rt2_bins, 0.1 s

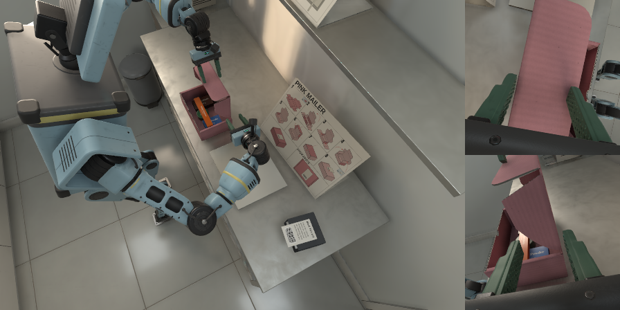R 503 -151 179, 1 96 -28, 100 -1 -3, 48. L 491 41 245, 1 -43 -91, -100 -1 -1, 60. Base. Camera 235 -677 1071, 19 39 -90, 90 -44 0

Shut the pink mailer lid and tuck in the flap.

0 125 125 128 116 128 128 145 119 129 122 128 128 128 117 128 128 128
